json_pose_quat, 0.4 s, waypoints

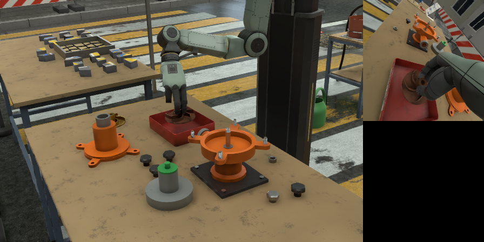R 483 -93 876, 0 0 -100, 69 73 0, 22, tips 20 36 148, 31 76 150, 8 77 150, -13 52 67. Base. Camera 1483 853 1440, -66 -62 -41, -67 74 -5
{"arm": {"position": [0.483, -0.093, 0.876], "rotation": [0.001, 0.369, 0.930, -0.001], "gripper": 0.022, "thumb": [0.020, 0.036, 0.148], "index": [0.031, 0.076, 0.150], "middle": [0.008, 0.077, 0.150], "ring": [-0.013, 0.052, 0.067]}, "base": [0.000, 0.000, 0.000]}

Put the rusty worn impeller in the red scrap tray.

{"arm": {"position": [0.484, -0.093, 0.837], "gripper": 0.007, "thumb": [0.023, 0.065, 0.138], "index": [0.028, 0.061, 0.145], "middle": [0.007, 0.062, 0.144]}}
